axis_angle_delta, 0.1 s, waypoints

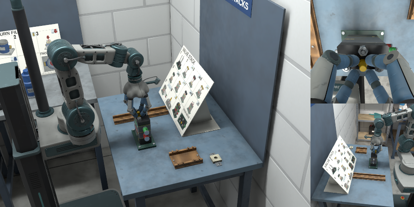R 337 -135 159, 0 0 -100, -75 -66 0, 24, tips 0 -21 157, 22 0 158, 0 22 157, -21 0 157. Base. Camera 3 -1466 1080, 25 80 -54, 94 -33 -5

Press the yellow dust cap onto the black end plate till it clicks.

position: 0.0 0.0 0.4; rotation: 0.12 -0.96 -0.25 0.6; gripper: 3.4; thumb: 0.0 -0.5 0.1; index: 0.5 0.0 -0.1; middle: 0.0 0.4 0.0; ring: -0.5 0.0 0.0
base: 0.0 0.0 0.0
